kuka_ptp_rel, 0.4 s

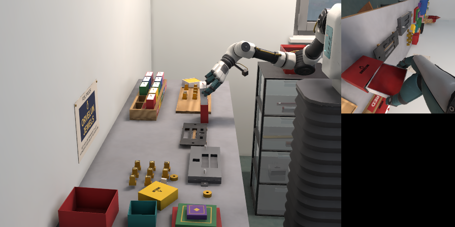R joints 4 48 111 76 -59 -99, 504 -328 154, 76 -5 -65, -3 99 -11, 80, tips 15 -1 125, 23 95 126, 6 94 125, -10 43 56, -22 41 51. Torso joints 387. Base. Camera 504 1637 738, 7 -94 -34, -100 -8 0

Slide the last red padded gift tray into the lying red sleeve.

PTP_REL {A1 -5.77, A2 4.28, A3 -2.37, A4 11.57, A5 11.25, A6 -9.33}
GRIP(65.4)
